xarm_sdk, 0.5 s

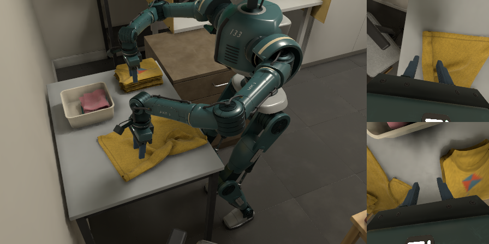R 435 -257 128, 0 0 -100, 1 -100 0, 46. L 539 169 110, 14 3 -99, 7 -100 -2, 45. Base. Camera 694 967 988, -28 -68 -68, -92 38 0
right.set_servo_cartesian([435.1, -257.4, 128.1, 179.9, 0.2, 0.4])
right.set_gripper_position(352)
left.set_servo_cartesian([539.3, 169.5, 110.3, -178.7, -8.4, 3.8])
left.set_gripper_position(345)
base.move(0.0, 0.0, 0.0)

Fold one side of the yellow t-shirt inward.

right.set_servo_cartesian([435.1, -257.0, 128.6, 179.8, 0.2, 0.4])
left.set_servo_cartesian([569.5, 186.7, 97.3, -180.2, -10.0, 9.8])
base.move(0.1, 0.0, 0.0)
